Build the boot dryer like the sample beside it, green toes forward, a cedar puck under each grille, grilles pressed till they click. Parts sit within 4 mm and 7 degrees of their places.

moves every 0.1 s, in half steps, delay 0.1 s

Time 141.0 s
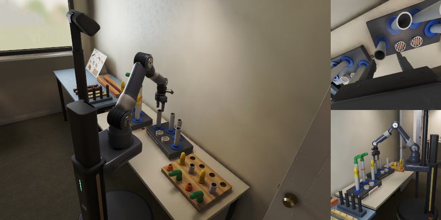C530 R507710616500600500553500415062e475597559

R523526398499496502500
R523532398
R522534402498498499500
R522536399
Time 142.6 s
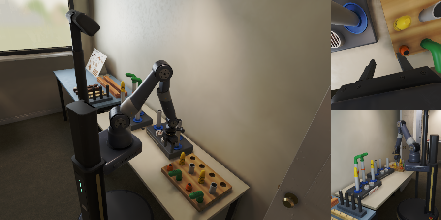C530 R526740529500600500559500419062e505600523

R517538427500498500500
R511536448
R508530470
R503518487
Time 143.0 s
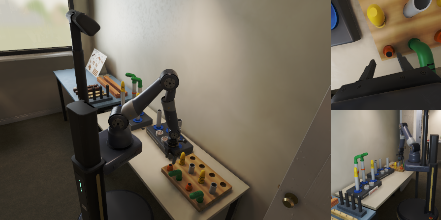C530 R530748513500600501560501420062e515607512

R500504497498500499500
hold
hold
hold
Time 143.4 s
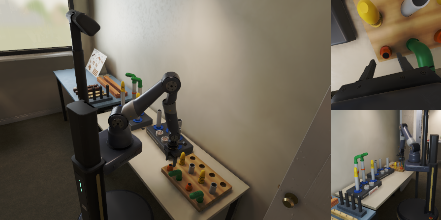C530 R530750511500600500560500420062e516609511

hold
R499500502
R500500503
hold
hold
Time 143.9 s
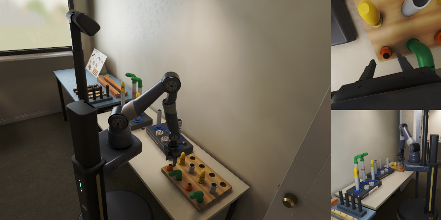C530 R530751512500600500560500420062e516609511

R500532497
R501564498
R501566498
R500548500
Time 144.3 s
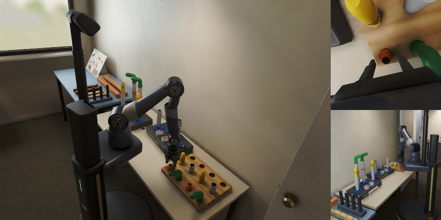C530 R531759511500600500560500420062e522615511

R498526499
hold
hold
hold
R499500502500500500471
